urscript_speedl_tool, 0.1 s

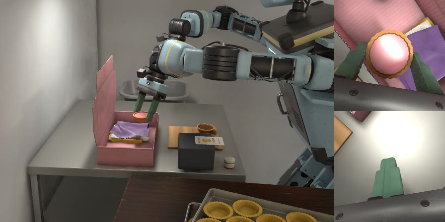R 6 407 1519, -26 91 -33, -80 -1 60, 0. L -68 468 1222, -31 91 -26, -63 1 78, 64. Base. Camera 580, 1 35 94, 100 -3 0

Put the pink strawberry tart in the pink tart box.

speedl(in_tool([0.000, 0.000, 0.000, 0.00, 0.00, 0.00]), a=5) # right
rq_move(255) # right
speedl(in_tool([0.082, 0.011, 0.053, 0.05, -0.02, -0.08]), a=5) # left
rq_move(107) # left
set_base([0.000, 0.000, 0.00])
